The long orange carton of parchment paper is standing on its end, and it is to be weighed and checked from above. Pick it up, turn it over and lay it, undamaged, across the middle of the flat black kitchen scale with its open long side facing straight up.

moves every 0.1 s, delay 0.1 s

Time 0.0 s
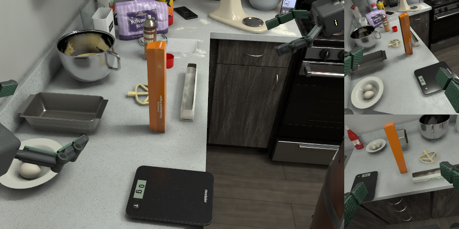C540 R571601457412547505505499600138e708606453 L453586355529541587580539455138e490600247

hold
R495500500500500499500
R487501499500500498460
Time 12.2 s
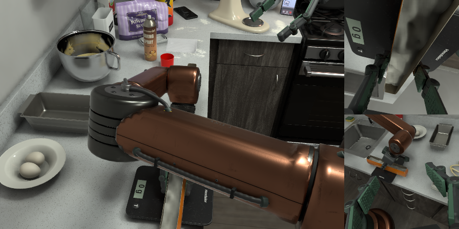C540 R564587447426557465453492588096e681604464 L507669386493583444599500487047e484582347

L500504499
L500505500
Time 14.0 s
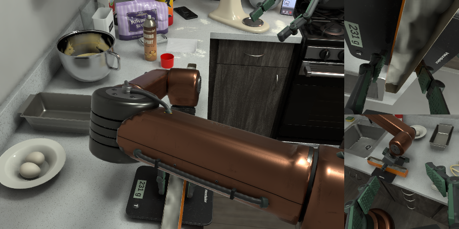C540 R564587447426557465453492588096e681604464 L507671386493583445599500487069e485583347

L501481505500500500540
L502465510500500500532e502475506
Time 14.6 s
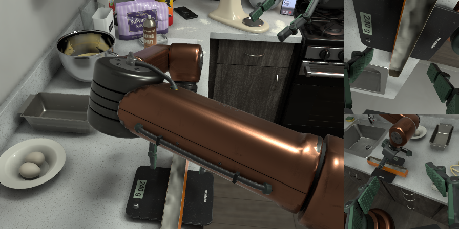C540 R564587447426557465453492588096e681603464 L508650392492583445599500487110e487567351

L502445514e513453508
L502461509e511467507
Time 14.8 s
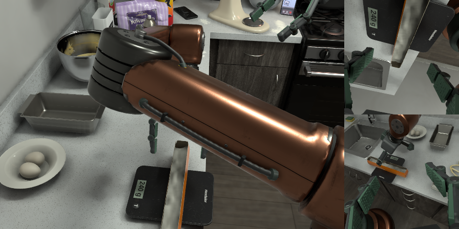C540 R565587447426557465453492588096e681604464 L508641394492583445599500487110e489558352

L501476506e508476503
L501488502
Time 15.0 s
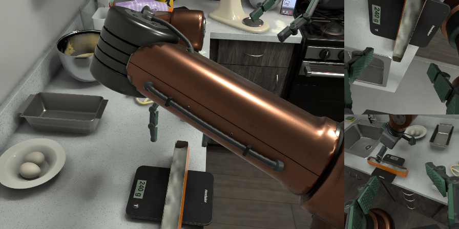C540 R565587447426557465453492588096e681604464 L508636396492583445599500487110e490554353

L500495501
hold
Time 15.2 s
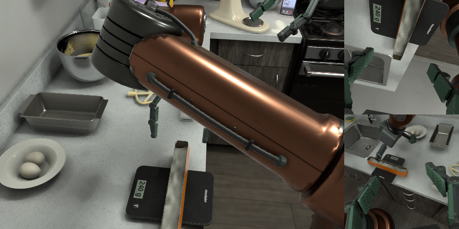C540 R565587447426557465453492588096e681604464 L508634396493583445599500487110e491552353

hold
hold
hold
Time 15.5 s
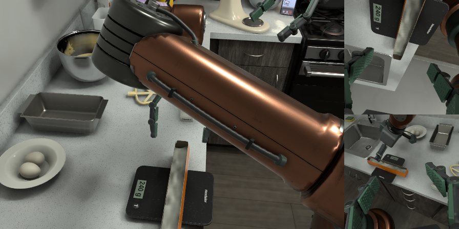C540 R565587447426557465453492588096e681604464 L508634396493583445599500487110e491552353

hold
L499500499
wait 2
L500500500
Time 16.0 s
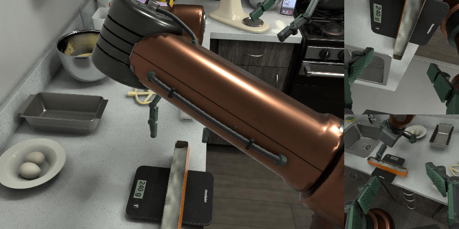C540 R564587447426557465453492588096e681604464 L508635396493583445599500487110e491552353

hold
hold
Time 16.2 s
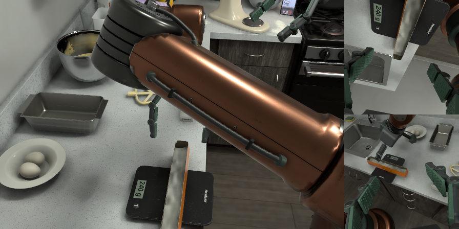C540 R564587447426557465453492588096e681604464 L508635396493583445599500487110e491552353

hold
hold
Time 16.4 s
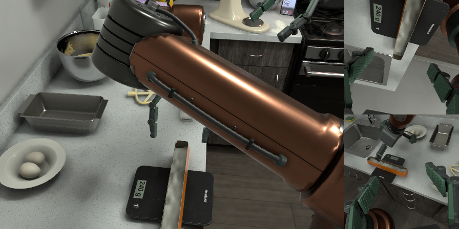C540 R565587447426557465453492588096e681604464 L508635396493583445599500487110e491552353

hold
hold
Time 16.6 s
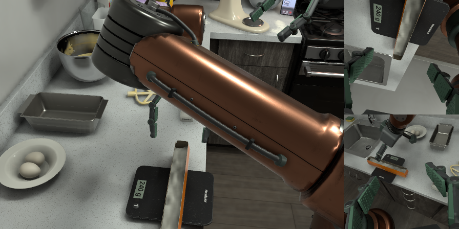C540 R564587447426557465453492588096e681604464 L508635396493583445599500487110e491552353

hold
hold
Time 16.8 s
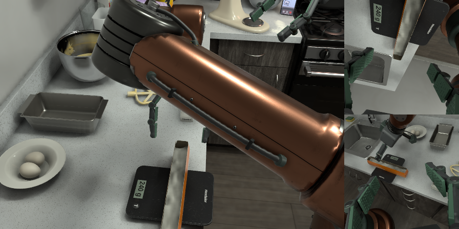C540 R564587447426557465453492588096e681604464 L508635396493583445599500487110e491552353

done
